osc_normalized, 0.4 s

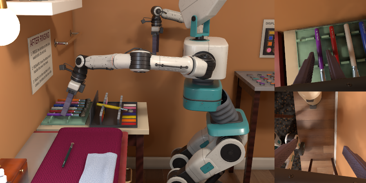R 338 -414 214, 0 0 -100, 0 -100 0, 128. L 679 314 41, 38 7 -92, 17 -98 0, 33. Base. Camera 94 1713 580, 16 -95 -28, -99 -17 1

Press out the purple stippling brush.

[0.000, 0.000, 0.000, 0.000, 0.000, 0.000, -1.00, 0.030, 0.010, -0.085, 0.000, 0.000, 0.000, 0.49, 0.000, 0.000, 0.000]
